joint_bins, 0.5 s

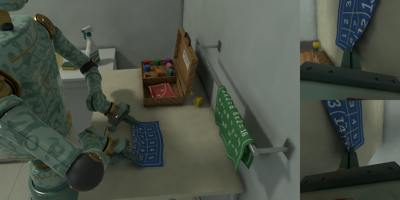R joints 69 32 -122 119 28 -101 59, 408 -138 22, 76 0 -65, 65 -1 76, 3. L joints 33 27 -80 113 15 -100 23, 412 76 22, 76 -1 -65, -65 1 -76, 3. Torso joints 399. Base. Camera 437 -788 805, 4 80 -60, 100 -8 -4

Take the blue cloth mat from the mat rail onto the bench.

125 127 128 128 126 124 130 0 127 128 126 128 124 129 130 14 128 128 128 128
